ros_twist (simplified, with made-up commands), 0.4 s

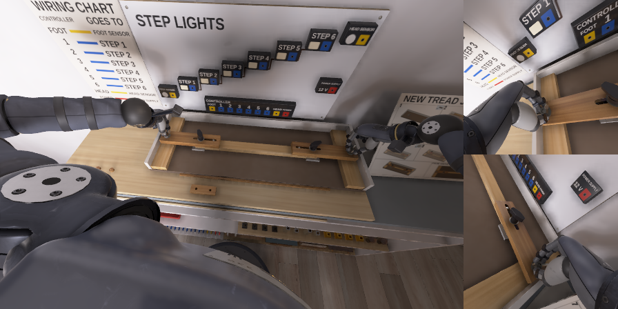R 635 -205 965, 0 -1 -100, 59 81 -1, 8, tips 14 34 124, 25 55 125, 7 59 125, -10 40 63, -21 39 56. L 399 457 966, -1 0 -100, -78 -62 1, 8, tips 16 -33 125, 25 -56 126, 6 -56 125, -10 -41 57, -21 -40 52. Base. Head 26 56. Camera 114 32 1469, 50 25 -83, 44 -90 0

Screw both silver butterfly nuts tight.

right_twist: {linear: {x: -0.001, y: 0.001, z: 0.002}, angular: {x: 0.00, y: 0.00, z: -1.25}}
right_gripper: {position: 0.000}
right_thumb: {thumb_x: 0.002, thumb_y: 0.000, thumb_z: -0.001}
right_index: {index_x: 0.000, index_y: 0.000, index_z: 0.000}
right_middle: {middle_x: 0.000, middle_y: 0.000, middle_z: 0.000}
right_ring: {ring_x: 0.000, ring_y: 0.000, ring_z: -0.009}
right_little: {little_x: -0.001, little_y: 0.000, little_z: -0.008}
left_twist: {linear: {x: -0.003, y: 0.000, z: -0.001}, angular: {x: -0.02, y: -0.01, z: -1.31}}
left_gripper: {position: 0.000}
left_thumb: {thumb_x: 0.001, thumb_y: -0.003, thumb_z: -0.003}
left_index: {index_x: 0.000, index_y: 0.002, index_z: -0.002}
left_middle: {middle_x: 0.000, middle_y: 0.000, middle_z: 0.000}
left_ring: {ring_x: 0.000, ring_y: -0.005, ring_z: -0.002}
left_little: {little_x: 0.000, little_y: 0.000, little_z: 0.000}
cmd_vel: {linear: {x: 0.000, y: 0.000}, angular: {z: 0.000}}
head: {pan: 0.00, tilt: 0.00}
